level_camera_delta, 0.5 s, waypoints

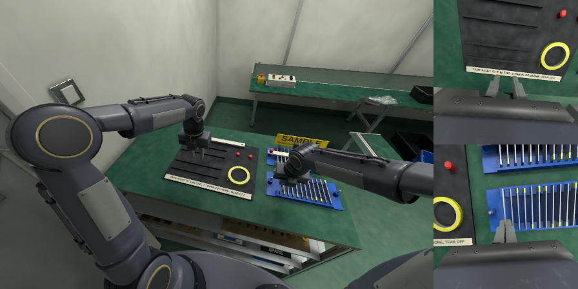R 268 563 359, 5 97 24, 97 0 -23, 2. L -79 483 431, 0 100 1, 97 0 -24, 27. Base. Camera 635, 0 70 72, 100 0 0

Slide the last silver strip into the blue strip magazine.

R501529507498501500498 L500500500500500500500
